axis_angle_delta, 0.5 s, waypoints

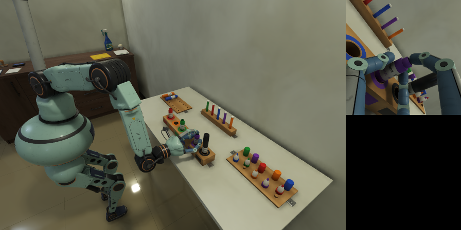R 466 -425 89, 100 -1 5, -3 -86 50, 31, tips 0 -25 147, 17 10 146, -21 13 146. Base. Camera 103 -866 609, 40 71 -58, 87 -50 -2

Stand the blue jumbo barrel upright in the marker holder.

position: 0.3 0.7 5.5; rotation: 0.02 0.92 -0.40 1.4; gripper: 2.8; thumb: 0.0 0.2 -0.1; index: 0.1 0.0 0.0; middle: 0.3 -0.2 -0.1
base: 0.0 0.0 0.0
